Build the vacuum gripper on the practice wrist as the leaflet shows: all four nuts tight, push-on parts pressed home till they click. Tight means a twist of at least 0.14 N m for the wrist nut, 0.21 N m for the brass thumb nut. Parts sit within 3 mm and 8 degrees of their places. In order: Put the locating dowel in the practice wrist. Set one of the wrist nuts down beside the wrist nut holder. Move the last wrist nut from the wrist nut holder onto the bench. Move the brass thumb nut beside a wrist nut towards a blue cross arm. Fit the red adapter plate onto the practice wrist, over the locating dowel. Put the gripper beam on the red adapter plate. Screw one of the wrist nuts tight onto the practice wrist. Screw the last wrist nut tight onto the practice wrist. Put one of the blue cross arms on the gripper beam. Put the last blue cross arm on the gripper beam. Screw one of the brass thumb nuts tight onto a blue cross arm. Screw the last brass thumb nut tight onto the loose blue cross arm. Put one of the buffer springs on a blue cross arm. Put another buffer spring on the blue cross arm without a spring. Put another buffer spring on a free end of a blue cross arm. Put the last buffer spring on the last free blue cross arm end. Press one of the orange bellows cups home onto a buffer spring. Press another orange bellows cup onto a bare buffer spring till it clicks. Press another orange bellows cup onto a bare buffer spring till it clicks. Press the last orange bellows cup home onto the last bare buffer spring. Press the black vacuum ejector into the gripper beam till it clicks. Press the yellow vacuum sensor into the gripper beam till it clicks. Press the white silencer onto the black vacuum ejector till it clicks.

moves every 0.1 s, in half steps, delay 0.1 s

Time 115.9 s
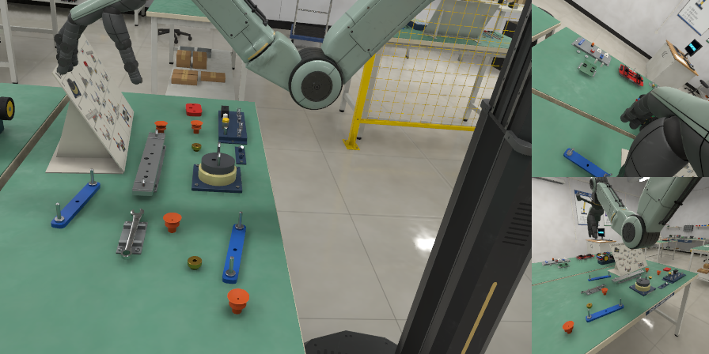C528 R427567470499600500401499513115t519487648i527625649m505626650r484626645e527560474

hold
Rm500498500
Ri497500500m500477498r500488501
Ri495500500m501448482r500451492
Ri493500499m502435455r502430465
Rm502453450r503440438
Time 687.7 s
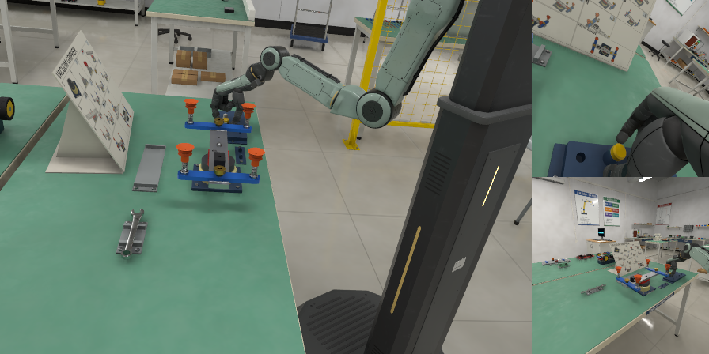C528 R480642609495600502408495538020t519529649i520583650m508552590r486548580e584598555

Ri500495500
Rt500506500i500494500
Rt500505500i500494500
Rt500505500i501494500
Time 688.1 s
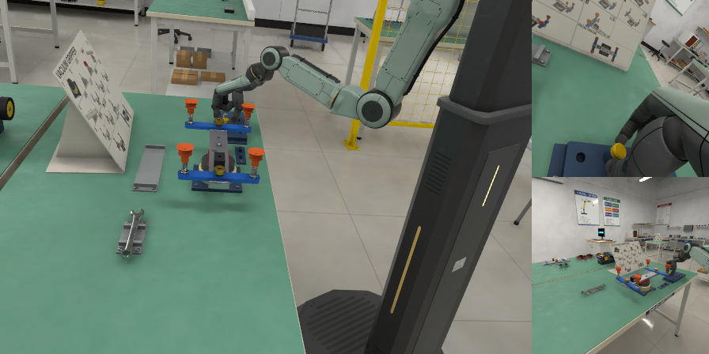C528 R480642609495600502408495538008t519537649i521577650m508552590r486548580e584598555

Rt500500499i500497500
Rt501505498i501496498m500500499r500500499
Rt501509497i501492497m500500496r500500496
Ri501493498
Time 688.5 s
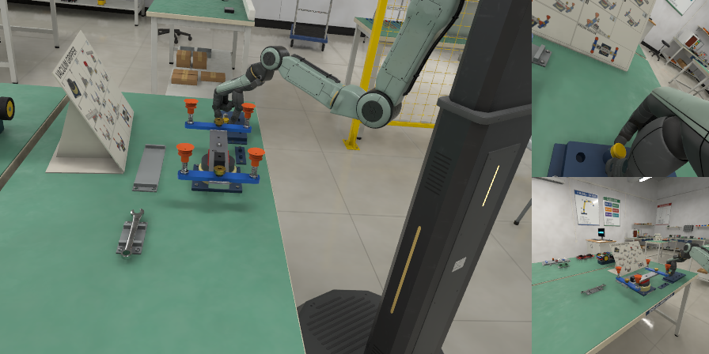C528 R480642609495600502408495538007t519538649i521575650m508553589r486549578e584598555

Rm500500496r500500496
R500492500m500500496r500500497
R500482500m500500496r500500497
R500480500m500500496r500501497
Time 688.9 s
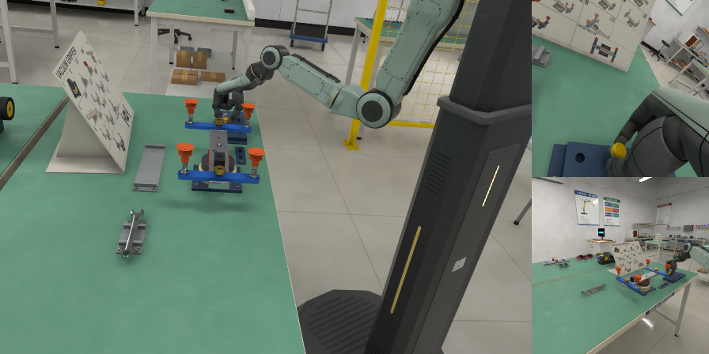C528 R480640609495600502408495538006t519539648i521575650m508553583r486549574e584598556

R500482500
Rm500500496r500501497
R500496500
Rm500500497r500501497
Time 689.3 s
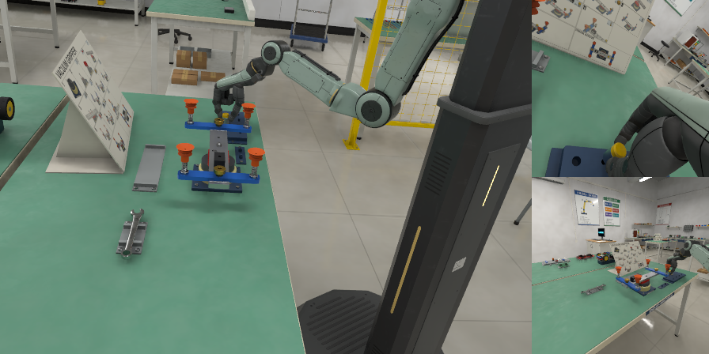C528 R480638609495600502408495538006t519539648i521575650m508553579r486550571e584598556

Rm500501497
R501496497
R499480487500498500500r500501499
R499460471500496500500
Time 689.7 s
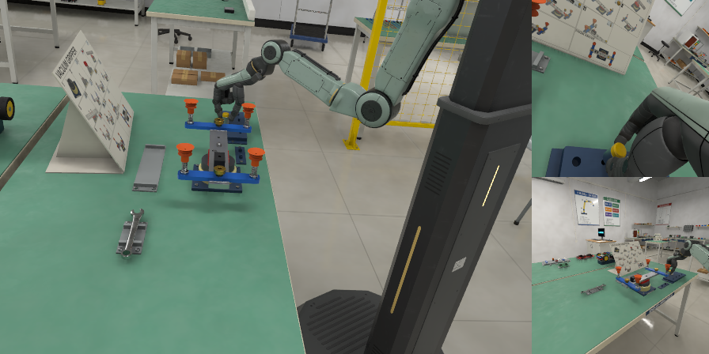C528 R480637608495600502408495538007t519539648i521575650m508554576r486551568e584598556

R500446449500492500500
R500440430500490500500
R498440419500490500500
R497440418499490498500
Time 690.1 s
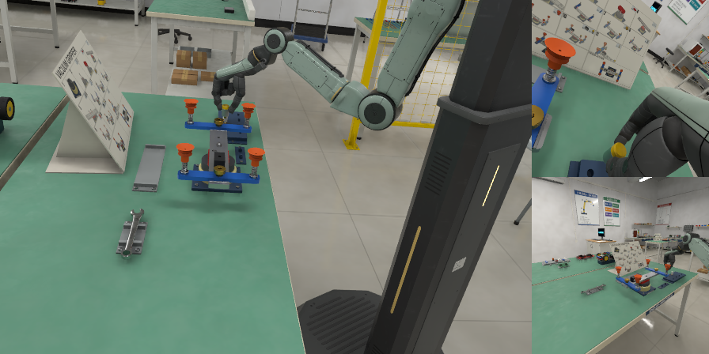C528 R480623593494600502405494531007t519539648i521575650m508554576r486551568e585599552

R498440415499490498500
R497442413499490498500
R498446410497490499500
R497452409497490499500
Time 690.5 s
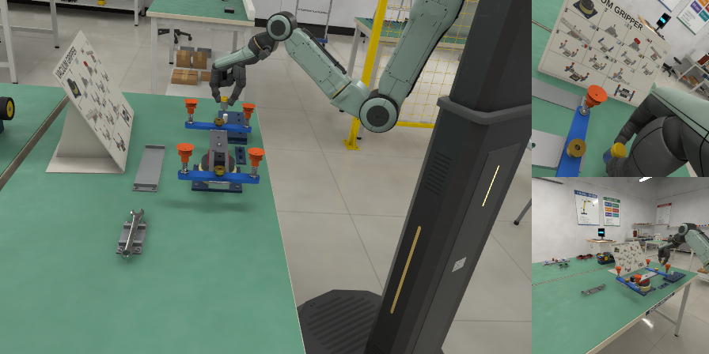C528 R480612577494600502403494525007t519539648i521575650m508554576r486551568e584599550

R497472406497488499500
R497498409500488500500
R496532428500490500500
R498560454497492499500
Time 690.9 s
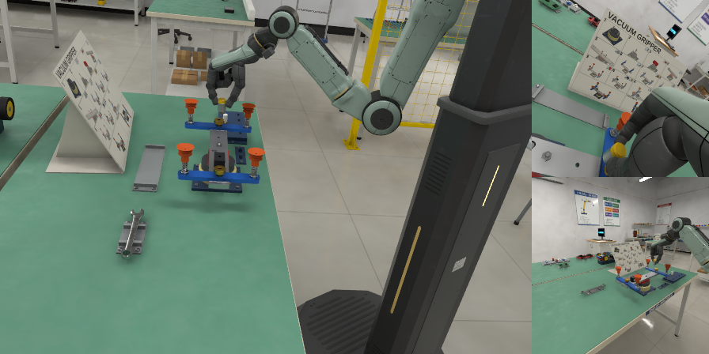C528 R479608557494600502402494517007t519539648i521575650m508554576r486551568e584599546

R500560477497494499500
R502546492498496501500
R501524497
R500508500
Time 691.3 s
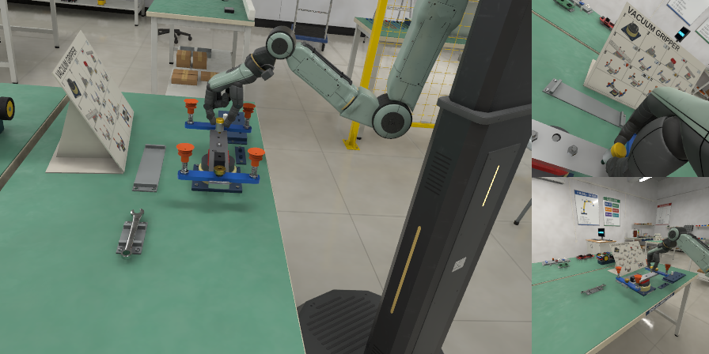C528 R480620552494600501401494513007t519539648i521575650m508554576r486551568e591600545

hold
hold
R499508503500498500500
R499516505
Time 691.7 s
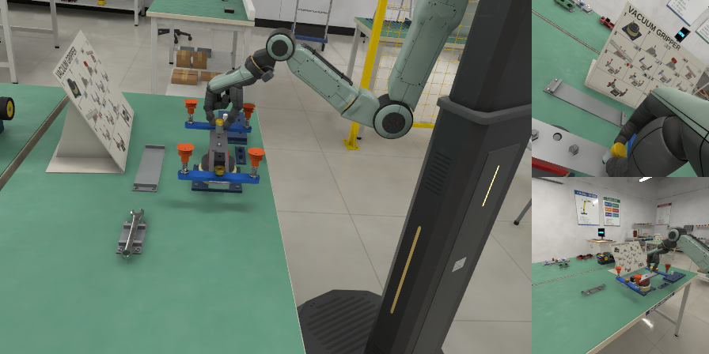C528 R479620552494600500401494513007t519539648i521575650m508554576r486551568e591600545

R499518503
R500516500
R500508500501500502500
R500502500t502507498i501492498
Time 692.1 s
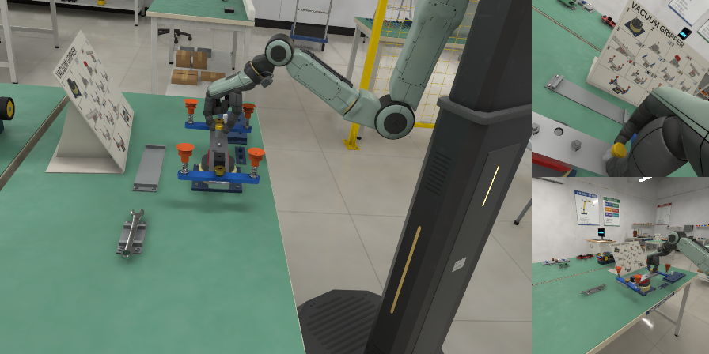C528 R479624552494600501401494512007t519539648i521575650m508554576r486551568e592600545

hold
hold
Rt502517495i502484495m500500502r500500501
Rt504530489i505472488r500499502
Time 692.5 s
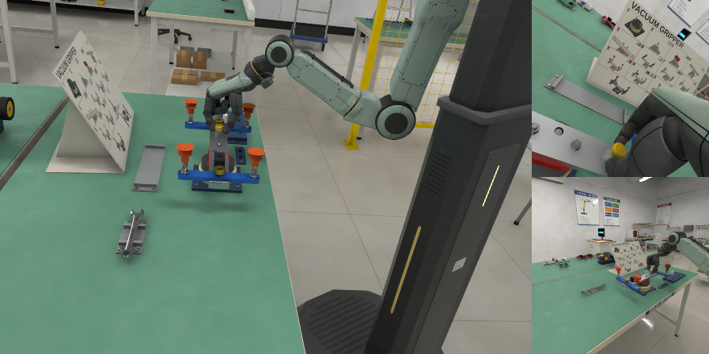C528 R479624552494600501401494512007t520539648i521575650m508554576r486551568e593600545

R500504500t505538483i507463482r500500501
R500510500t505538483m500500499
R500514500r500501499
R500518500
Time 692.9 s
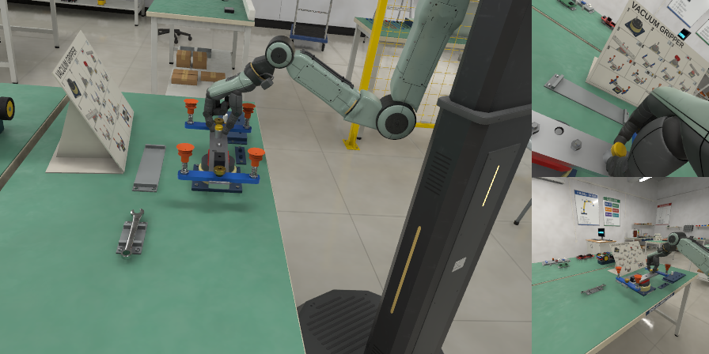C528 R479624552493600501401493512004t519540648i522574650m508554577r486551569e593600545

R500522500r500500499
R500528500
hold
hold
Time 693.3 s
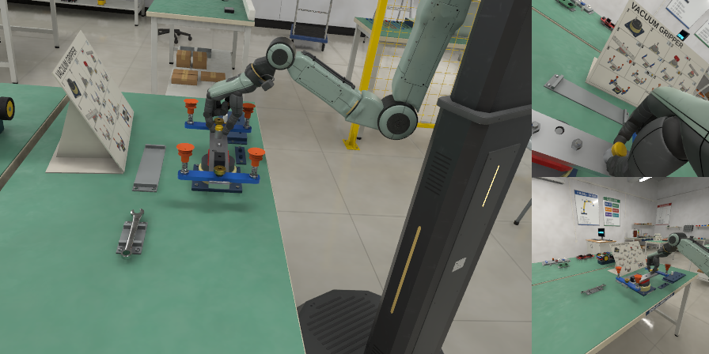C528 R479625552492600501401492512004t519541648i522574650m508554576r486552568e593600545

R498518501
R500508500
R500500500
R500492500
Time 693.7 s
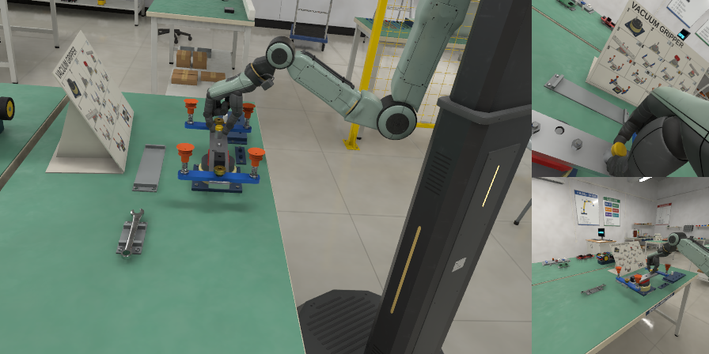C528 R479625552493600501401493512004t519540648i522574650m508554576r486552568e593600545

R500492500
R500492500
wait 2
Rt502520493i502481493
Rt500501500i500500501
Rt500499500i500501500
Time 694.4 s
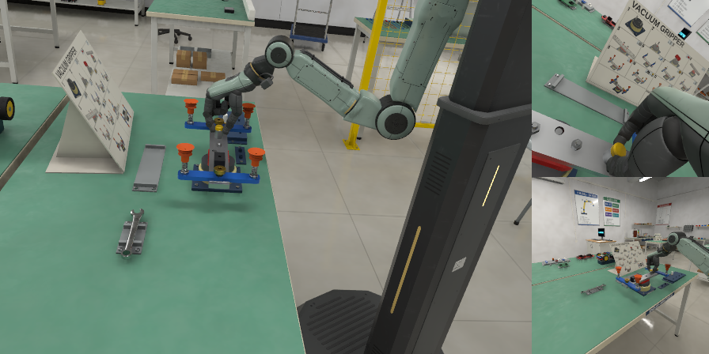C528 R479624552494600501401494512005t519540648i521574650m508554576r486552568e593600545

hold
Rt500500499i500500499
Ri500501499
Rt501496500i500504500m500500501r500500501
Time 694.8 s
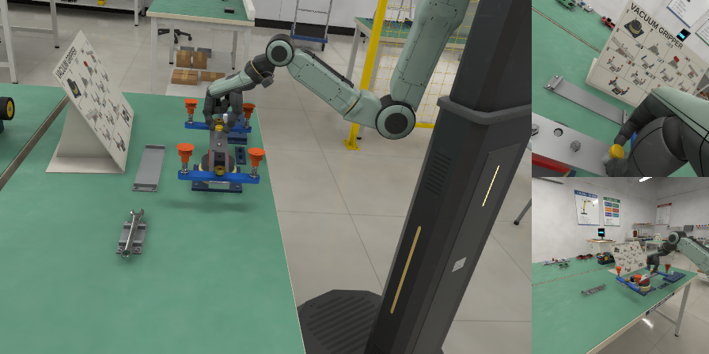C528 R479623552494600501401493512009t519537648i522576650m508554576r486552568e592600545

Rt501490500i499510500m500499506r500498505
Rt501490500i498508500m500500507r500499506
Rt500495500i498504500m500500507r500499506
Ri499499500m499500507r500499506
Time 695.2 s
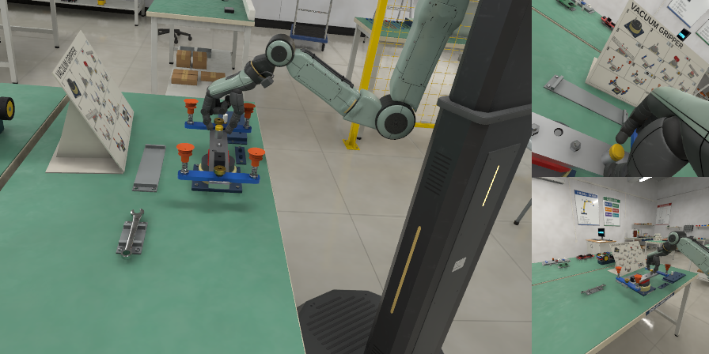C528 R479623552494600501401494512020t519529648i521584650m508553581r486550572e592600545

Rm500500503r500498505
R500492500i500499500m500500503r500499504
R500476500m500500502
R500466500
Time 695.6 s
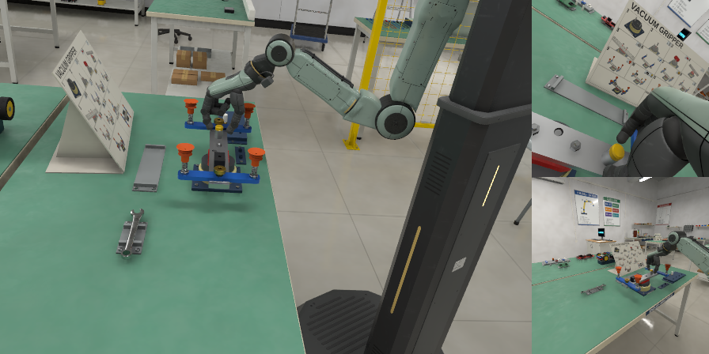C528 R479623552494600501401494512021t519528648i520584650m508553587r486548579e592600545

R500468500m500500502
R500478500
hold
hold
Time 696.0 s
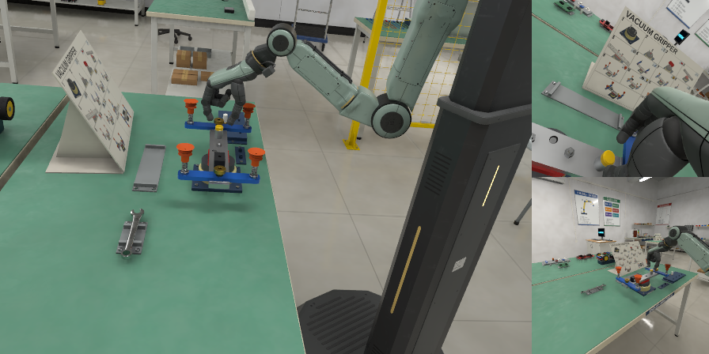C528 R479616552494600501401494512021t519528648i520584650m508553589r486549579e590600545

hold
R500476504500504500500t500503500i500498500
R501454513500508500500t500504500i500496500
R500448539499510498500t501516496i502484496m500500497r500500498
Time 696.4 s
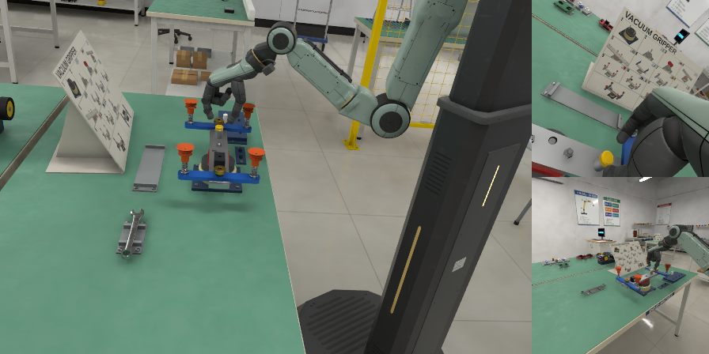C528 R479614553494600501401494514020t519529648i520584650m508553589r486549579e588600545

R502458566499512498500t500501500i500499500m499500500r500500501
R504480584499514498500t501508498i501492498m500500499r500500499
R504506593501514497500t500492502i499508502m500500502r500500501
R504524596502514499500
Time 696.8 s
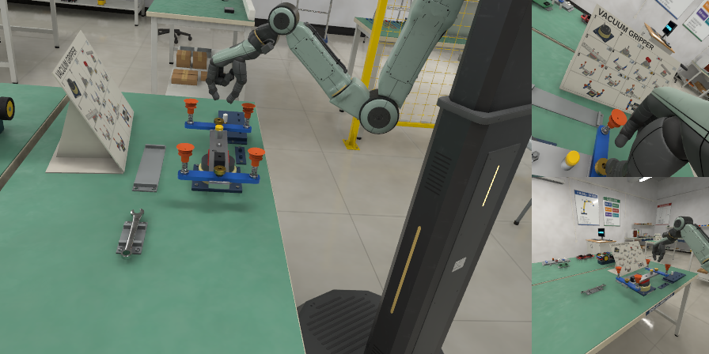C528 R480606566494600500403494523009t520536647i521576649m508553588r486549579e583599548

R504532593502516499500
R503536591500516500500t499498501
R503540591500514500500
R505542590502514499500
